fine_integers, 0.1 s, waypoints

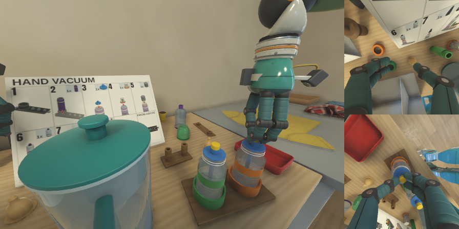R 403 -210 934, -8 2 -100, -96 28 8, 7, tips 0 -13 146, 12 12 147, -12 11 147. L 443 352 951, 0 2 -100, 1 -100 -2, 50, tips 0 34 145, 12 -33 147, -12 -33 147. Base. Head -5 21. Camera 200 -9 1062, 93 -9 -35, -10 -100 0
40278,-20982,93444,18567,-24707,-991,695,0,-1271,14558,1151,1162,14701,-1152,1105,14719,44254,35184,95118,-31255,-165,-50,4989,0,3398,14545,1152,-3278,14707,-1151,-3325,14698,0,0,0,-957,3616

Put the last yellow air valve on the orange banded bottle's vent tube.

40278,-20982,94944,18611,-24756,-949,1636,0,-1821,14584,1152,1703,14722,-1152,1669,14737,40790,30493,88118,-31278,-14,-49,4937,0,3359,14543,1152,-3286,14701,-1152,-3355,14689,-22,-5,-2,-871,3592
